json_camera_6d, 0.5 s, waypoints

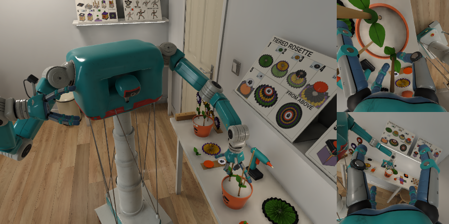R -300 -24 752, 94 -11 33, 29 78 -56, 126, tips 0 -73 123, 72 0 123, 0 72 123, -72 0 123. L 291 268 1085, 1 85 53, -79 33 -51, 26, tips 0 20 123, 96 0 108, 0 -20 123, -96 0 108. Base. Camera 953, 1 -85 -52
{"right": {"position": [-0.300, -0.024, 0.752], "rotation": [0.196, -0.619, -0.761, 0.290, 0.778, -0.558], "gripper": 0.126, "thumb": [0.000, -0.073, 0.123], "index": [0.072, 0.000, 0.123], "middle": [0.000, 0.072, 0.123], "ring": [-0.072, 0.000, 0.123]}, "left": {"position": [0.291, 0.268, 1.085], "rotation": [0.608, 0.412, -0.679, -0.794, 0.331, -0.510], "gripper": 0.026, "thumb": [0.000, 0.020, 0.123], "index": [0.096, 0.000, 0.108], "middle": [0.000, -0.020, 0.123], "ring": [-0.096, 0.000, 0.108]}, "base": [0.000, 0.000, 0.000]}

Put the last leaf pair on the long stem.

{"right": {"position": [-0.299, -0.025, 0.752], "rotation": [0.196, -0.620, -0.760, 0.290, 0.777, -0.559], "gripper": 0.126, "thumb": [0.000, -0.073, 0.123], "index": [0.072, 0.000, 0.123], "middle": [0.000, 0.072, 0.123], "ring": [-0.072, 0.000, 0.123]}, "left": {"position": [0.279, 0.197, 1.052], "rotation": [0.608, 0.413, -0.678, -0.794, 0.331, -0.510], "gripper": 0.026, "thumb": [0.000, 0.020, 0.123], "index": [0.096, 0.000, 0.109], "middle": [0.000, -0.020, 0.124], "ring": [-0.096, 0.000, 0.109]}, "base": [0.000, 0.000, 0.000]}
